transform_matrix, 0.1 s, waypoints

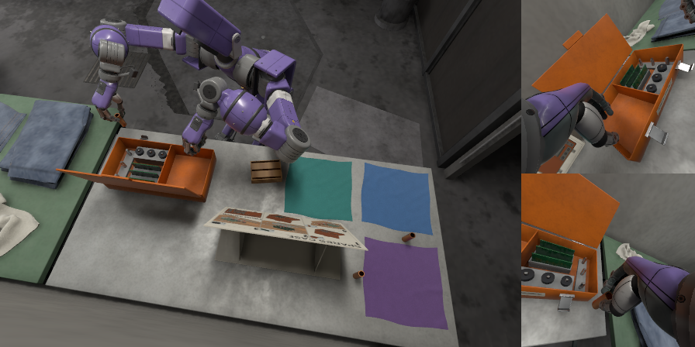R 540 -177 163, 0 0 -100, 100 3 0, 11, tips 15 33 124, 23 58 125, 6 60 126, -10 43 56. L 458 139 152, 0 0 -100, -100 6 0, 34, tips 15 -22 125, 24 -71 125, 7 -71 126, -10 -40 66. Base. Camera 754 623 955, -37 -27 -89, -59 80 1
right matrix: -0.034 0.999 -0.003 0.540 0.999 0.034 -0.003 -0.177 -0.003 -0.003 -1.000 0.163; gripper: 0.011; thumb: 0.015 0.033 0.124; index: 0.023 0.058 0.125; middle: 0.006 0.060 0.126; ring: -0.010 0.043 0.056
left matrix: -0.061 -0.998 0.000 0.458 -0.998 0.061 0.001 0.139 -0.001 0.001 -1.000 0.152; gripper: 0.034; thumb: 0.015 -0.022 0.125; index: 0.024 -0.071 0.125; middle: 0.007 -0.071 0.126; ring: -0.010 -0.040 0.066
base: 0.000 0.000 0.000

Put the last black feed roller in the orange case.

right matrix: -0.035 0.999 0.002 0.567 0.999 0.035 -0.003 -0.155 -0.003 0.002 -1.000 0.157; gripper: 0.000; thumb: 0.016 0.049 0.118; index: 0.022 0.053 0.123; middle: 0.006 0.049 0.121; ring: -0.010 0.042 0.056
left matrix: -0.066 -0.998 0.000 0.458 -0.998 0.066 -0.003 0.139 0.003 0.000 -1.000 0.152; index: 0.024 -0.070 0.126; ring: -0.010 -0.040 0.065
base: 0.000 0.000 0.001
